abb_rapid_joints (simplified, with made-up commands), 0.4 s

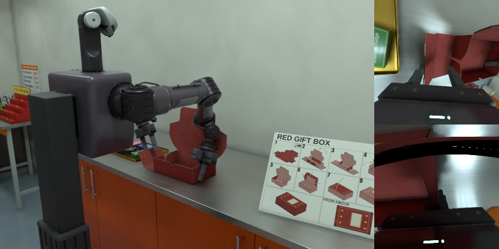R joints 93 5 -130 61 -72 42 140, 473 -99 25, -44 -2 -90, 5 -100 -1, 9. L joints 96 60 -113 98 -57 17 133, 488 237 82, 2 -38 -92, 5 -92 38, 60. Torso joints 836. Base. Camera -594 -1089 620, 69 68 -24, 70 -72 -2
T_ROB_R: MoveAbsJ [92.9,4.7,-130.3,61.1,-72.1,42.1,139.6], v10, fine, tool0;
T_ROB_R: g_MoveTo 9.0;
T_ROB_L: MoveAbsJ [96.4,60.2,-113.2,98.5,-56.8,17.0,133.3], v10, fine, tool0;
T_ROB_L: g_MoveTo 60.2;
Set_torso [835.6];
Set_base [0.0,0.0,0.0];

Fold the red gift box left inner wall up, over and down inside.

T_ROB_R: MoveAbsJ [92.1,3.0,-132.1,58.5,-73.1,45.1,137.5], v30, fine, tool0;
T_ROB_R: g_MoveTo 0.0;
T_ROB_L: MoveAbsJ [93.3,59.3,-114.6,95.3,-55.4,14.9,130.3], v100, fine, tool0;
Set_torso [834.7];
Set_base [0.0,0.1,0.0];
